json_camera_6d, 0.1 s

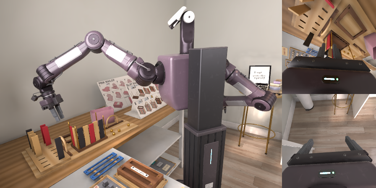R 638 136 1384, 44 52 73, 81 12 -58, 110. L -444 130 905, 33 92 21, 20 -28 94, 24. Base. Camera 542, -6 -96 -27
{"right": {"position": [0.638, 0.136, 1.384], "rotation": [0.388, -0.843, 0.372, 0.807, 0.117, -0.578], "gripper": 0.110}, "left": {"position": [-0.444, 0.130, 0.905], "rotation": [-0.923, 0.269, 0.274, 0.196, -0.282, 0.939], "gripper": 0.024}, "base": [0.000, 0.000, 0.000]}

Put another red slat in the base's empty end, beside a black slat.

{"right": {"position": [0.638, 0.136, 1.384], "rotation": [0.390, -0.842, 0.372, 0.807, 0.118, -0.578], "gripper": 0.110}, "left": {"position": [-0.470, 0.130, 0.909], "rotation": [-0.964, 0.264, 0.028, -0.046, -0.271, 0.962], "gripper": 0.024}, "base": [0.000, 0.000, 0.000]}
